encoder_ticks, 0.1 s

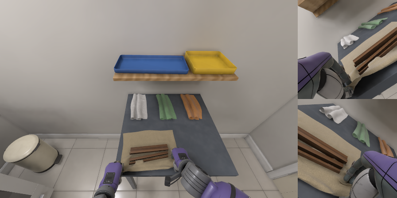R joints 6 34 -40 122 -12 -66 54, 311 -126 16, 0 0 -100, 100 0 0, 35, tips 15 23 124, 21 72 125, 4 73 125, -13 72 122. L joints -12 34 -38 124 -43 -52 69, 268 129 25, 26 0 -97, -97 0 -26, 0, tips 16 -44 122, 21 -57 125, 4 -55 124, -13 -52 122. Torso joints 495. Base. Head 0 45. Camera 131 0 631, 71 0 -70, 0 -100 0
2111,2431,1598,3431,1907,1298,2664,35,15,23,124,21,72,125,4,73,125,-13,72,122,1911,2430,1617,3459,1553,1460,2834,0,16,-44,122,21,-57,125,4,-55,124,-13,-52,122,495,0,0,2048,2047,2557

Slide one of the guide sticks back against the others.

2113,2430,1598,3429,1908,1298,2663,22,16,34,122,21,65,124,4,72,125,-13,68,122,1911,2430,1617,3459,1553,1460,2834,0,17,-52,119,21,-50,123,4,-54,123,-13,-52,122,495,0,0,2048,2048,2556
